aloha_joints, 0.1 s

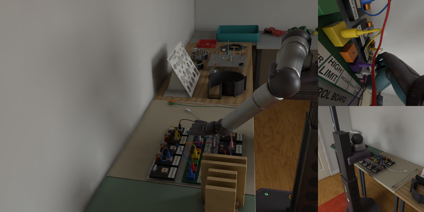R joints -78 97 -39 97 -45 21 105, 462 86 52, 7 -72 -69, 99 0 11, 14, tips 17 27 107, 18 67 108, 7 43 74, -10 40 68, -22 39 59. Torso joints 863. Base. Camera 279 1360 885, 25 -85 -46, -97 -25 -6
[-1.357, 1.687, -0.684, 1.690, -0.785, 0.366, 1.837, 0.14, 0.017, 0.027, 0.107, 0.018, 0.067, 0.108, 0.007, 0.043, 0.074, -0.010, 0.040, 0.068, -0.022, 0.039, 0.059, 0.863, 0.000, 0.000, 0.000]

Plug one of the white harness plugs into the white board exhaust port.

[-1.286, 1.501, -0.640, 1.735, -0.763, 0.458, 1.749, 0.14, 0.018, 0.027, 0.106, 0.018, 0.067, 0.108, 0.007, 0.044, 0.075, -0.010, 0.040, 0.067, -0.021, 0.040, 0.059, 0.863, 0.000, 0.000, 0.000]
